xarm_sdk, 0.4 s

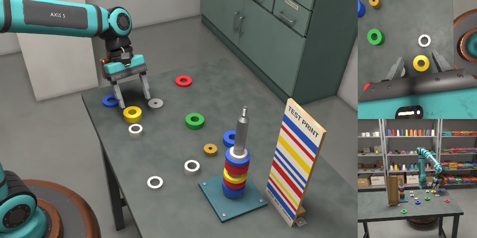R 486 -5 82, 1 -46 -89, -100 0 0, 73. Camera 119 -851 812, 39 64 -66, 85 -52 1
arm.set_servo_cartesian([486.4, -4.6, 81.8, -179.8, -27.4, -89.9])
arm.set_gripper_position(563)

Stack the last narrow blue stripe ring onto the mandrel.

arm.set_servo_cartesian([462.5, 94.1, 53.1, -180.0, -26.9, -89.8])
